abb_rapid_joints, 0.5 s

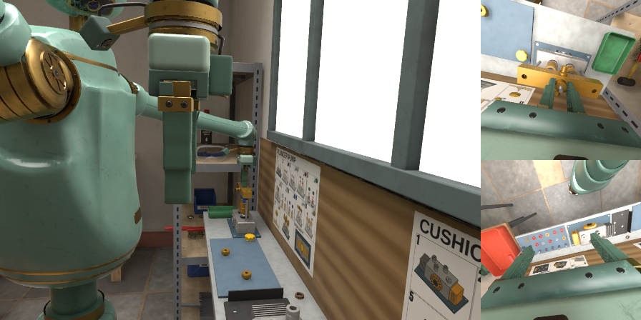R joints 17 137 -17 130 150 -76 39, 277 -401 414, 0 0 -100, 0 100 0, 110. L joints 69 69 -78 73 112 -93 34, 452 534 182, 0 0 -100, -5 100 0, 21. Torso joints 435. Base. Camera 299 -715 480, 11 98 -16, 99 -10 3
T_ROB_R: MoveAbsJ [17.2,136.6,-17.0,130.0,149.9,-76.5,39.5], vmax, fine, tool0;
T_ROB_R: g_MoveTo 110.0;
T_ROB_L: MoveAbsJ [68.9,68.7,-77.7,72.7,112.4,-92.7,34.2], vmax, fine, tool0;
T_ROB_L: g_MoveTo 21.5;
Set_torso [435.4];
Set_base [0.0,0.0,0.0];

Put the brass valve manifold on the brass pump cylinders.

T_ROB_R: MoveAbsJ [17.3,136.5,-17.2,130.0,149.9,-76.5,39.4], vmax, fine, tool0;
T_ROB_L: MoveAbsJ [66.5,67.2,-77.8,70.6,110.8,-89.4,32.3], vmax, fine, tool0;
T_ROB_L: g_MoveTo 0.0;
Set_base [-0.1,-0.2,0.0];
